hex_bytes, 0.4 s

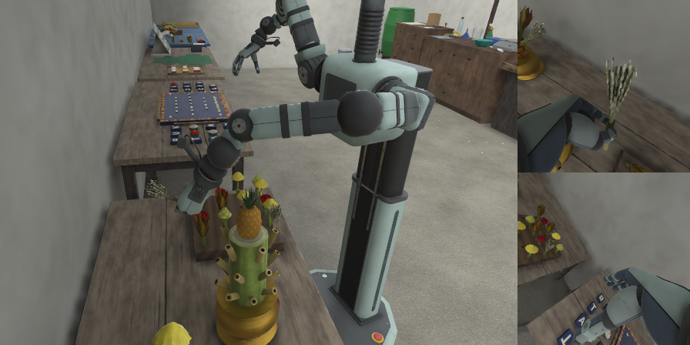R -38 355 1527, 0 100 0, -90 0 -43, 81, tips 13 -10 103, 18 89 104, 3 90 105, -11 90 102. L -173 486 742, -38 61 70, 33 -62 72, 1, tips 13 -30 103, 13 -50 105, 5 -38 53, -8 -36 48. Base. Camera 1513, 1 47 88, 100 -3 0

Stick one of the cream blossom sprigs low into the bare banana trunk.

8008008008008008000008008008008008008008008008008008008006DB36B5487F791B54EFFF800800800800800800800800800800800800800800800
